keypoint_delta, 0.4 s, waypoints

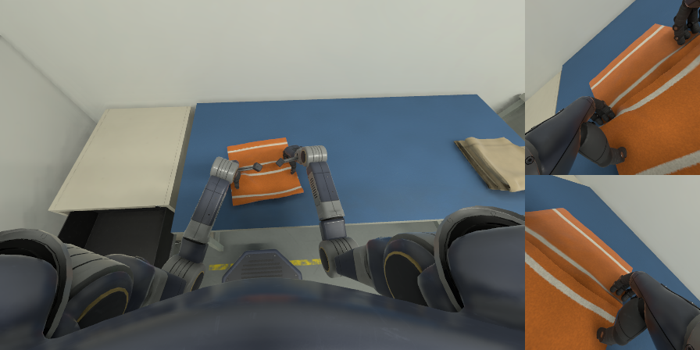R 121 675 441, 0 100 -1, -26 1 97, 69, tips 15 4 124, 21 87 126, 4 89 125, -12 82 122, -28 83 109. L -110 668 357, 2 99 -13, 15 -13 -98, 58, tips 15 -12 125, 21 -84 125, 4 -86 125, -12 -85 122, -27 -84 111. Base. Head -3 60. Camera 904, 0 87 50, 100 0 0

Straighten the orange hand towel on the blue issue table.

R500503500498500504503500496t500502501i500499500m500500500r500501500 L499501506498502518503497483t500495500i500507500m500507500r500507500l500500498 B500500500
